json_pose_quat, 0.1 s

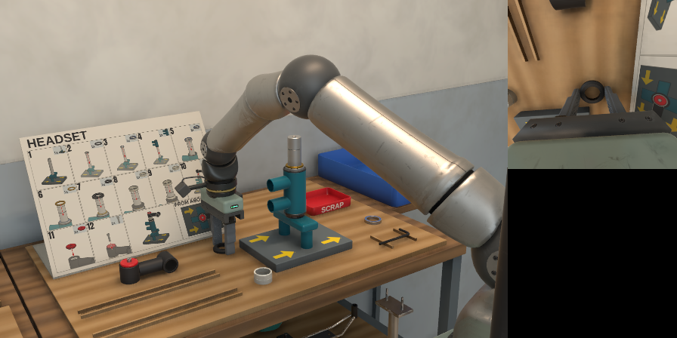R 673 107 25, 0 0 -100, 100 0 0, 47. Camera -395 664 581, 82 -49 -30, -52 -85 -3
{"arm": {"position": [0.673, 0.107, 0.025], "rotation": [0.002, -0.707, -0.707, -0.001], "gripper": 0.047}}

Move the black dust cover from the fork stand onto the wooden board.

{"arm": {"gripper": 0.062}}
